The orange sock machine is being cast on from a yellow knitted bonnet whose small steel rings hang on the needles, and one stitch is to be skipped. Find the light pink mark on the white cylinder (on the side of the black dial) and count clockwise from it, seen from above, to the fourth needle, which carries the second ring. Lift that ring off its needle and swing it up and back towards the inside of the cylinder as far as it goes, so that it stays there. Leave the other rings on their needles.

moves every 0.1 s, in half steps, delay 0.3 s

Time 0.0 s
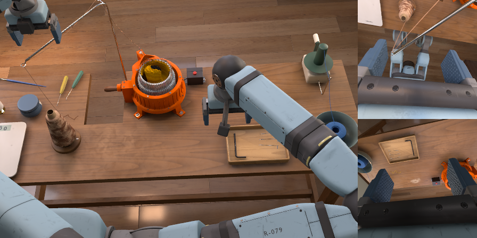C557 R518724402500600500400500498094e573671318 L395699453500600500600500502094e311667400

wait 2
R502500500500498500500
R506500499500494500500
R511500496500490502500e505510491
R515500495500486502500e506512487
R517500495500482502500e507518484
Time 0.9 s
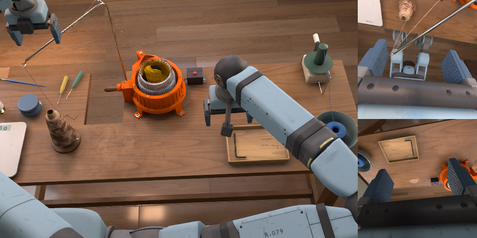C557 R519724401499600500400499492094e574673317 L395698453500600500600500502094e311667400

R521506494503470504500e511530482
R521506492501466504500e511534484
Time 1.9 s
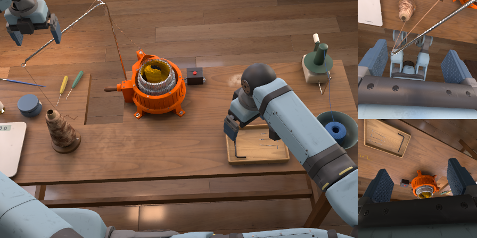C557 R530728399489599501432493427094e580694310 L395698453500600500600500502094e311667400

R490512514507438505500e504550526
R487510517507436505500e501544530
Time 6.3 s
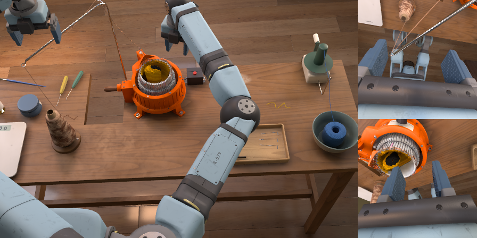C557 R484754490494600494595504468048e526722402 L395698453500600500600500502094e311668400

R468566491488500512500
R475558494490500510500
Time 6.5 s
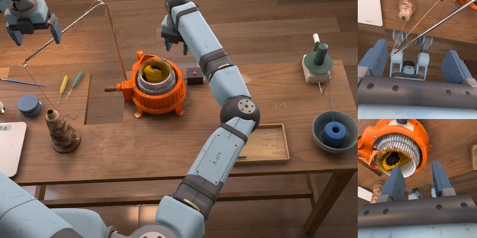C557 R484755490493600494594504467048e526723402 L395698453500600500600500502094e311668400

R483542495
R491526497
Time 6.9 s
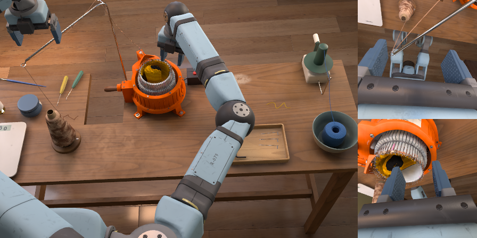C557 R477769489485598486594509466048e522730403 L395699453500600500600500502094e311668400

R500504500
hold
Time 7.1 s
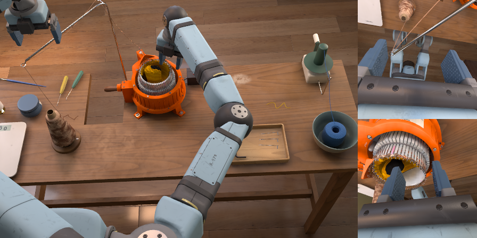C557 R476771488485598486594509466048e522731403 L395698453500600500600500502094e311668400

hold
R500506500500500502500
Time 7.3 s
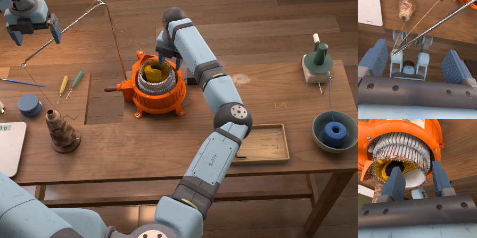C557 R476771488485598486594509466048e522731403 L395699453500600500600500502094e311668400

R500514500
R502516500
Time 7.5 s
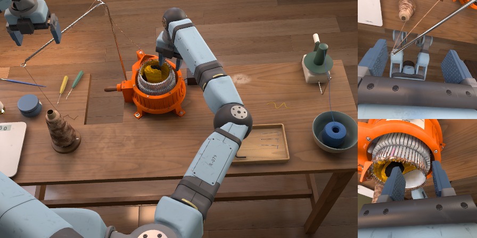C557 R476771488485598486594509466048e522731403 L395698453500600500600500502094e311668400

R500514500
R500510500
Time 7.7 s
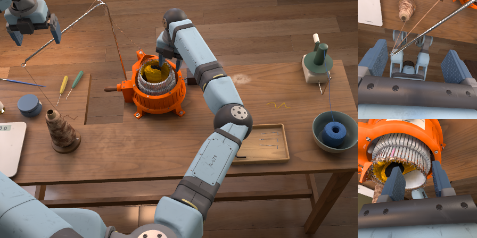C557 R476773488485598486594510466048e522732402 L395698453500600500600500502094e311668400

R500506500
R502504498
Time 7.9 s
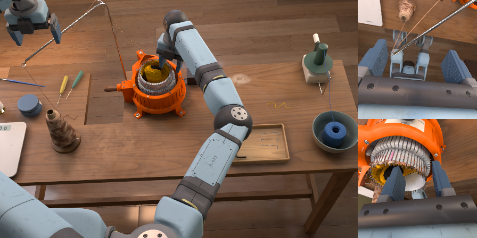C557 R477774488485598486594510466048e522732402 L395699453500600500600500502094e311668400

R506502497
R506502497
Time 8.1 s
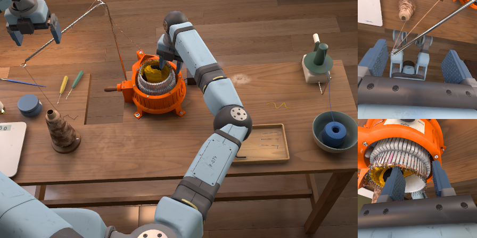C557 R477775488485598486594510466048e522733402 L395698453500600500600500502094e311668400

R506502497502500498500
R504502497510500488500
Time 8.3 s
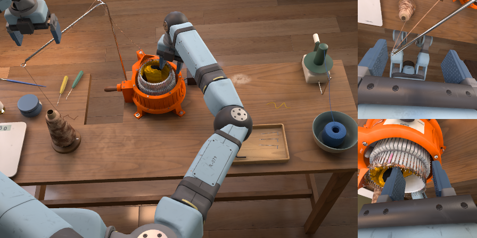C557 R477775488484598486594510467049e522733402 L395699453500600500600500502094e311668400

R504502499519500479500
R504500499522502474500e521482492
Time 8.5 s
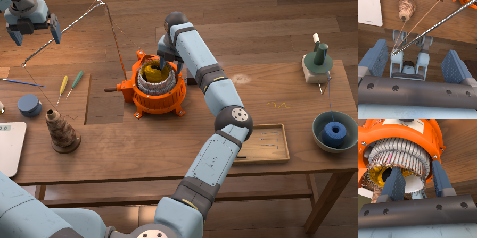C557 R477775488485598487594510467049e523733402 L394699453500600500600500502094e311668400

R506500499524502474500
R504498499524500474500
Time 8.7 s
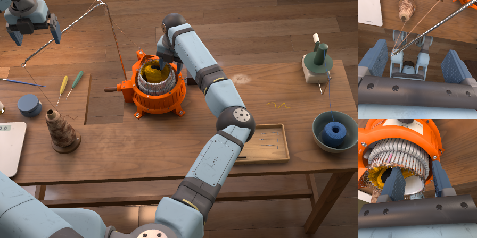C557 R477775488495600496594504467049e525732401 L395699453500600500600500502094e311668400

R504498501522500474500
R501498504513502483500
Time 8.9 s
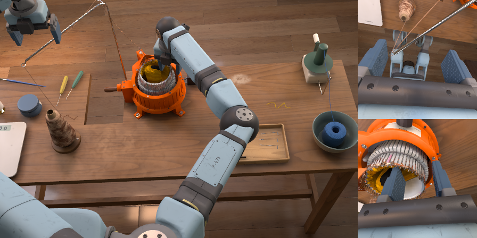C557 R477775488505600506594497467049e527730400 L394699453500600500600500502094e311668400

R499496504
R497490505
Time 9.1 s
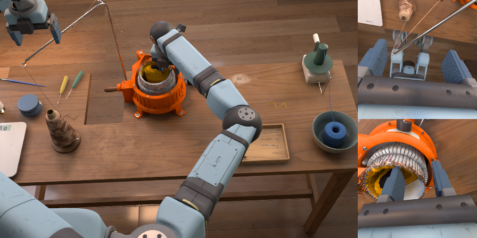C557 R477775488514598513594492467048e528729400 L395698453500600500600500502094e311668400

R496486501500502500500
R492486499497514505500 L500500500
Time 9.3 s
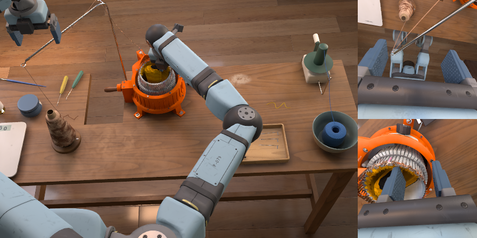C557 R477774488515598514594491466048e528729400 L395698453500600500600500502094e311668400

R486490500492526512462
R482496503490530514500
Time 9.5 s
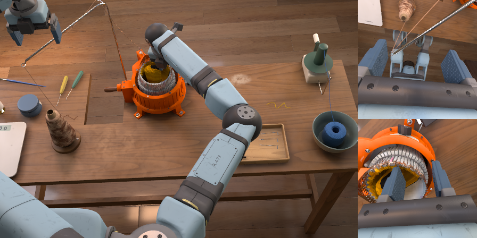C557 R476773488514598513593491464048e527728400 L395699453500600500600500502094e311668400

R484498503490530514500
R485498505491532516500
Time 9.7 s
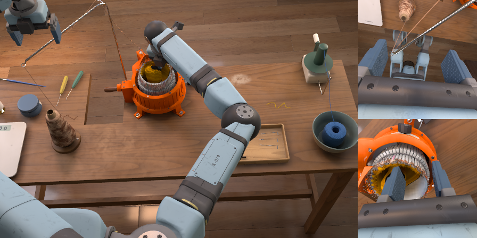C557 R474772488510599508589494454029e526729401 L395698453500600500600500502094e311668400

R485498507489532516500
R487498506488530514500
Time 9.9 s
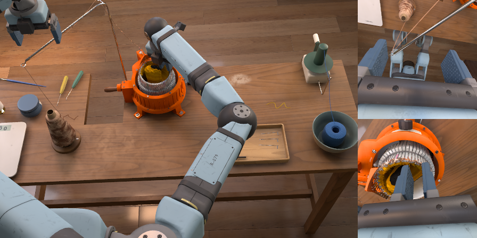C557 R473772489507600505585497447010e524730402 L395699453500600500600500502094e311668400

R489500508490528512500
R493500505495518507500
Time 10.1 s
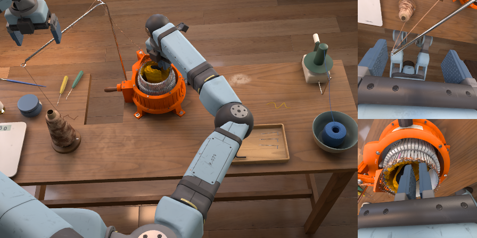C557 R471771490500600499575499434010e521731403 L395698453500600500600500502094e311668400

R498502502
R500508500
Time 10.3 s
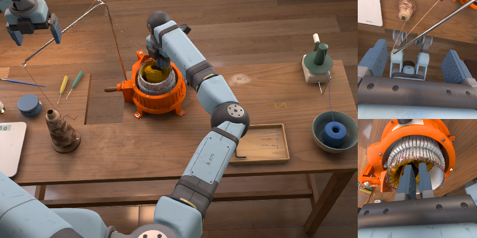C557 R470771491495600496569500427010e519731404 L395699453500600500600500502094e311668400

R500514500
R502514502
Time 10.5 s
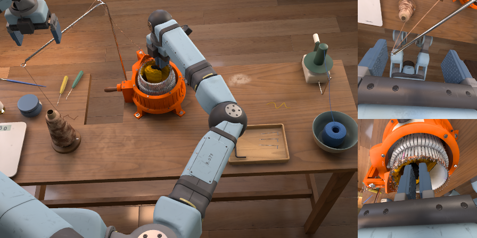C557 R470771491495600496568500426010e519731404 L395699453500600500600500502094e311668400

R502512502
R500508500
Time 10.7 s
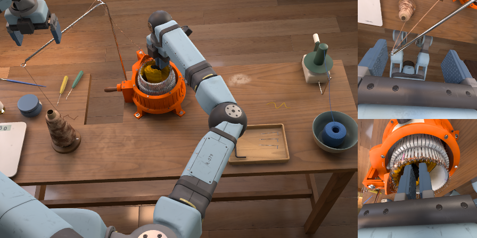C557 R470773491495600496568500426010e519732404 L395698453500600500600500502094e311668400

hold
hold
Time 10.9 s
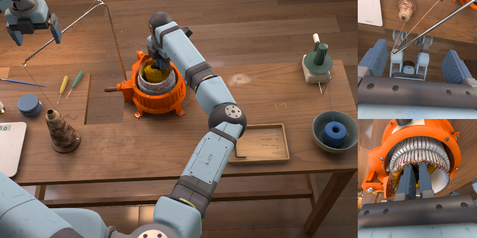C557 R470774491495600496568500427010e518733404 L395698453500600500600500502094e311668400

R500502500500500500497
hold
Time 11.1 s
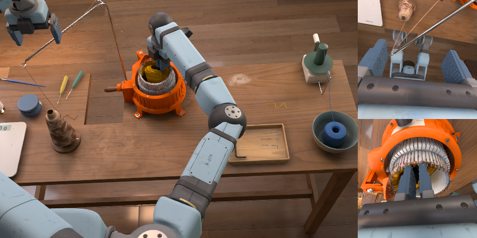C557 R470774491495600496568500427010e518733404 L395698453500600500600500502094e311668400

hold
hold
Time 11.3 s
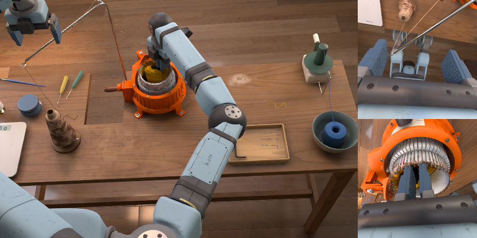C557 R470774491495600496568500427010e518733404 L395698453500600500600500502094e311668400

hold
hold
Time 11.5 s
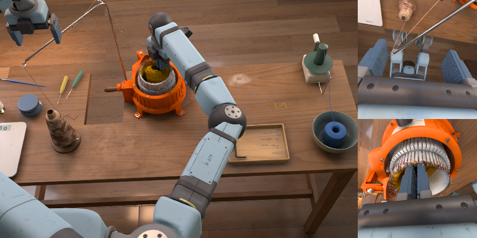C557 R470774491495600496568500427006e518733404 L395699453500600500600500502094e311668400

R500502498505500493500
R500502498512500486500
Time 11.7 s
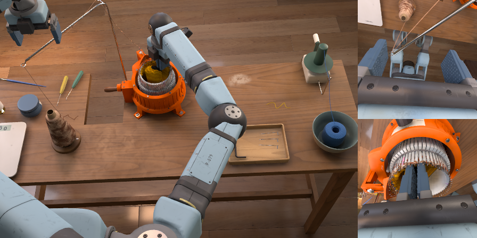C557 R470774491495600496568500427006e518733404 L395699453500600500600500502094e311668400

R500502498515500483500
R500500498515500483500
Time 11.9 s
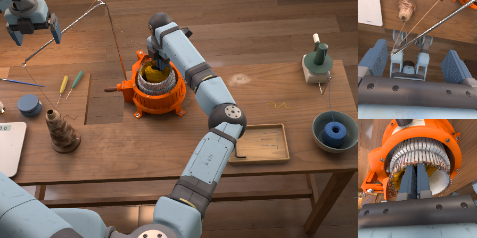C557 R470774491497600498568500427006e519733404 L395699453500600500600500502094e311668400

R500500498517500483500
R500500498515500483500e508488499
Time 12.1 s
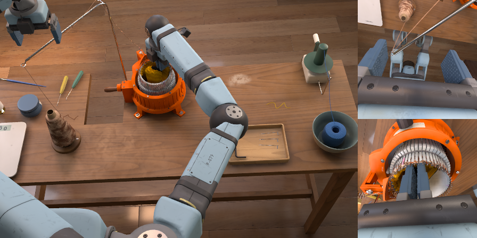C557 R470775491504600504568500427006e520732403 L395699453500600500600500502094e311668400

R498498498508500490500
R497496496
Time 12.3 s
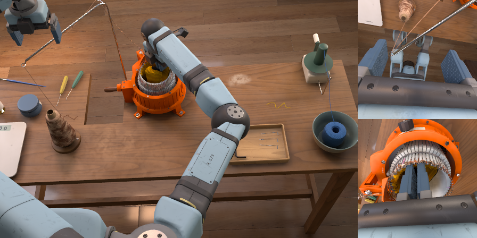C557 R470775491511599511568501427006e521732403 L395699453500600500600500502094e311668400

R497496496
R497496496
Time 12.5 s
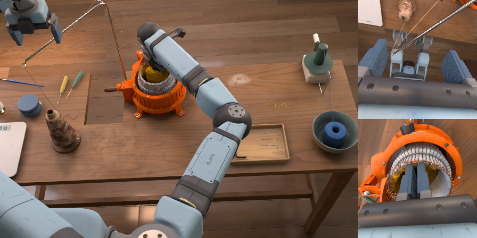C557 R470775491515598515568501427006e522731403 L395698453500600500600500502094e311667400

hold
hold
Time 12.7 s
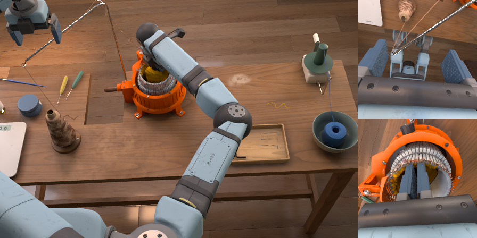C557 R470775491515598515568501427006e522731403 L395699453500600500600500502094e311667400

hold
R500498498500502500504
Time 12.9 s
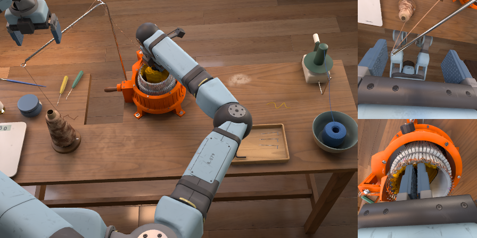C557 R469775490515598515568501427006e522731403 L395699453500600500600500502094e311667400

hold
R500496498495500505500
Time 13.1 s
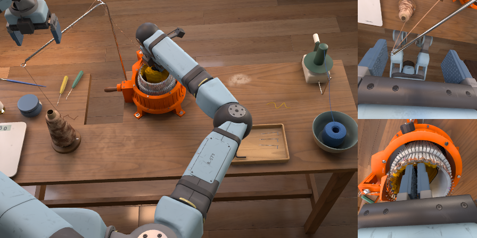C557 R469775490515598515568501427006e522731403 L395699453500600500600500502094e311667400

R500490500485500517500
R500486502476500524500
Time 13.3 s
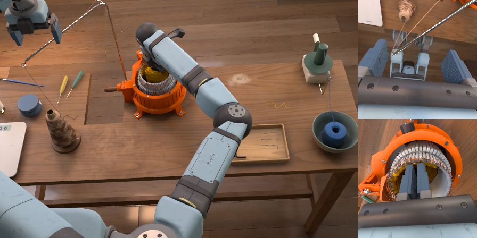C557 R469775490514598514568501427009e522731403 L395699453500600500600500502094e311667400

R502486502474500527500
R500488502475500529491
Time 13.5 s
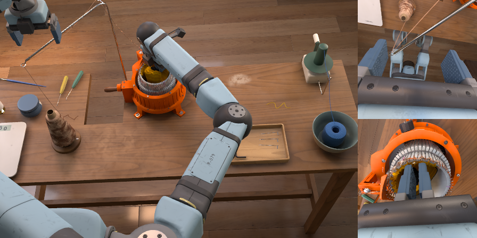C557 R469774490509599509568501427009e521731403 L395698453500600500600500502094e311667400

R502490502475500529500
R502494502479500522500
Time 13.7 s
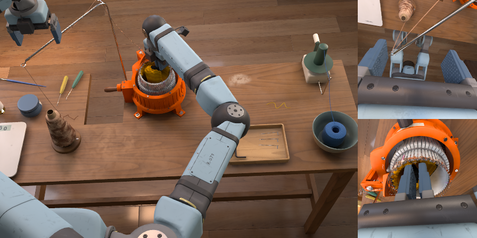C557 R470772490499600499568500426009e520731404 L395699453500600500600500502094e311667400

R500500502490500512500
R500502502
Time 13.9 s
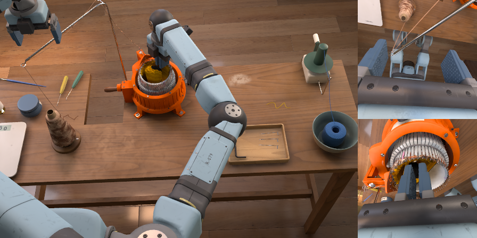C557 R470771491487599489568500426006e517732405 L395698453500600500600500502094e311667400

R502504500
R500506500
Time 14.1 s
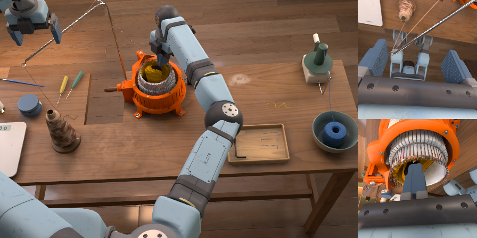C557 R470771491482597484568501426000e516732405 L395699453500600500600500502094e311667400

R500506500
R500504498
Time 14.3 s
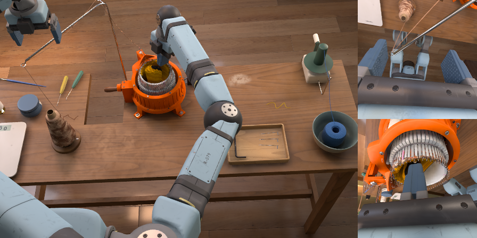C557 R470771491482597484568501426000e516732405 L395698453500600500600500502094e311667400

R497504496
R495504495
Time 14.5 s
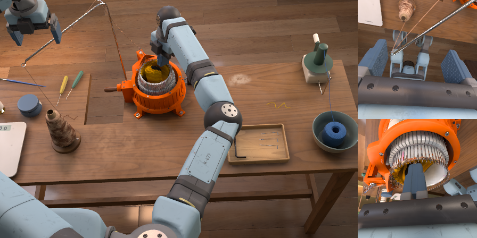C557 R470772491482597484568501426000e516732405 L395699453500600500600500502094e311667400

R493506495
R495508495
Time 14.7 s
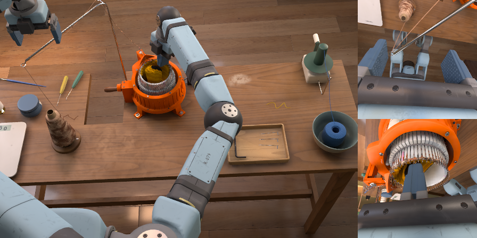C557 R470772491482597485568501426000e516732405 L395698453500600500600500502094e311667400

R495510495
hold
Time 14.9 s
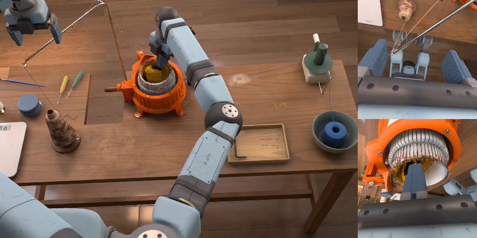C557 R469771490482597485568501426000e516733405 L395698453500600500600500502094e311667400

R498506500
hold
